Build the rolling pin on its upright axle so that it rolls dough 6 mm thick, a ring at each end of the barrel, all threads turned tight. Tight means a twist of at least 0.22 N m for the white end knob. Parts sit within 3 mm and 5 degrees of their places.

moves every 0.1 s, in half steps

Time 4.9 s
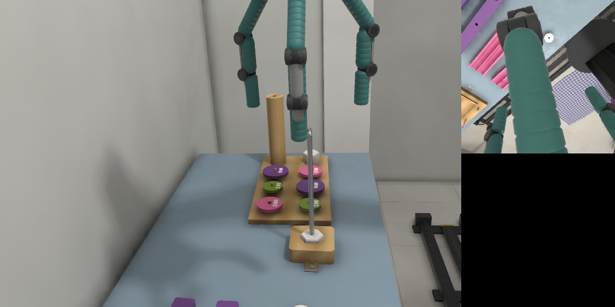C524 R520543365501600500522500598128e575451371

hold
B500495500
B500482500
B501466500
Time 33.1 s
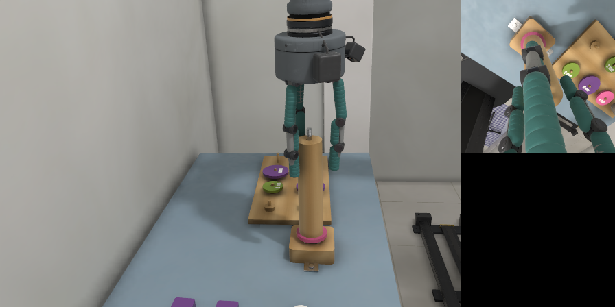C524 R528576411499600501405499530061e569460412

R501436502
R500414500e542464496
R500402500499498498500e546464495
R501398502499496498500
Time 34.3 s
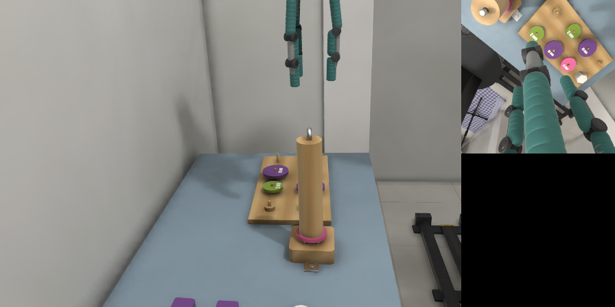C524 R533550438500600500403500522061e585449425

R517546600500496500500
R517546600501496502500
R517546600501496502500
R516550595
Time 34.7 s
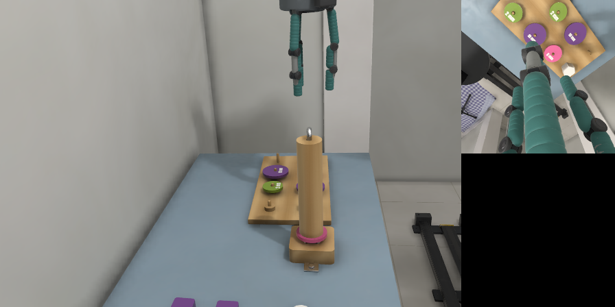C524 R537560459500600500402500519061e583453438

R513554595500496500500
R512566583
R510580567503496500500
R508594547503496500500
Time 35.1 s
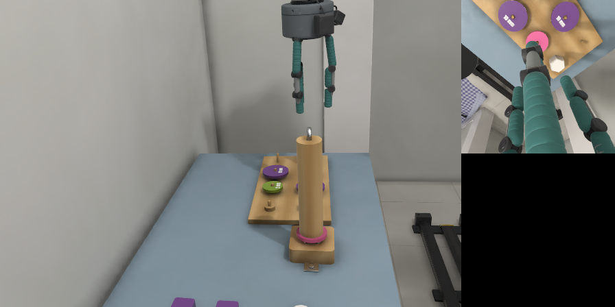C524 R540575475501600500401501516061e579462452

R502602526501496502500
R500602510501496502500
R500592503501496502500
R499572498
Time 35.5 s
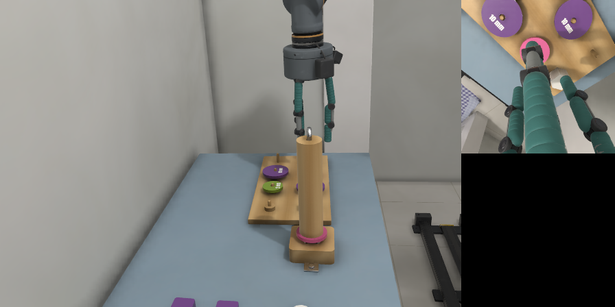C524 R540596478501600499401501514061e572475459

R498546497
R498524497
R499510498
hold
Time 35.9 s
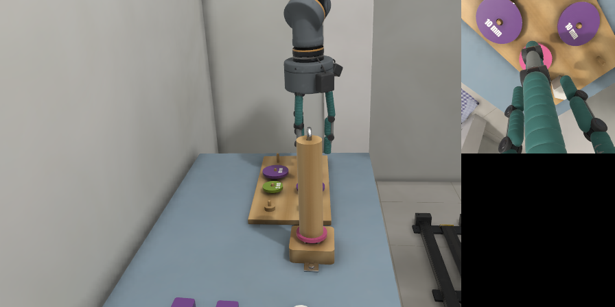C524 R540601478500600500401500514061e570479460

hold
R500506500
R502518499
R500534497
R500546497
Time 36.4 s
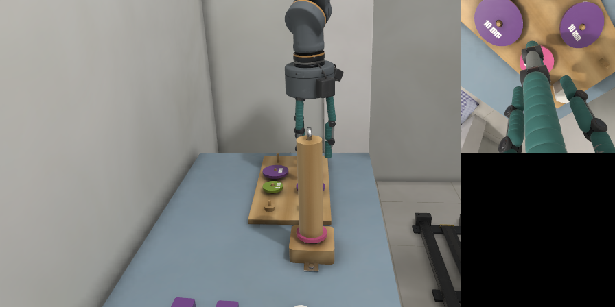C524 R540605477500600500401500514061e568482461

R499544498
R500536500
R498524501
R500516500
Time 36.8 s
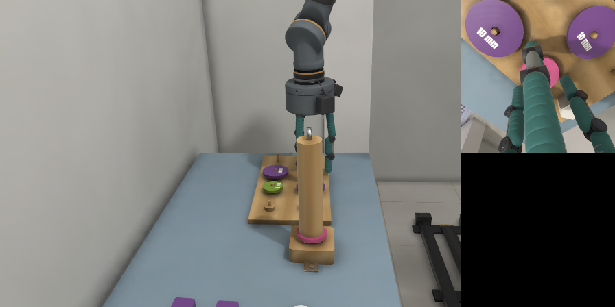C524 R540613477500600500401500514061e566488462

R500508500
hold
R500500500
hold
R500500500500498500487
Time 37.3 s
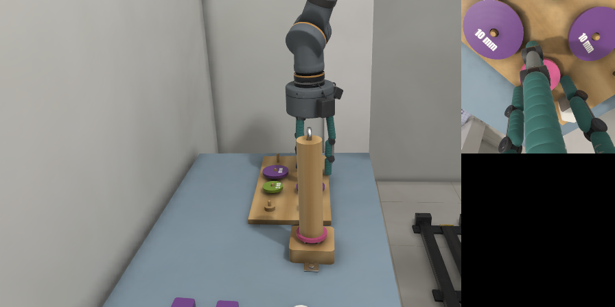C524 R540614477500600500401500514061e566489462

hold
hold
hold
R500498500
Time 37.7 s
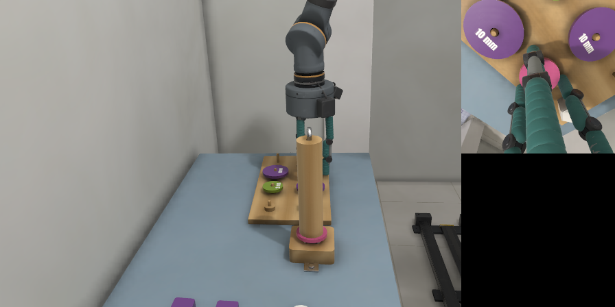C524 R540614477500600500401500513050e566489462

R500488500
R500472500
R500450493
R497430482500498500500
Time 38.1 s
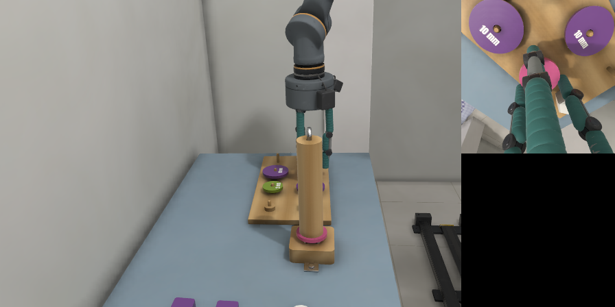C524 R540608477500600500401500513050e567484461

R489424458498494501500
R484426435497492500490
R481430417496492498500
R477430410497492500500
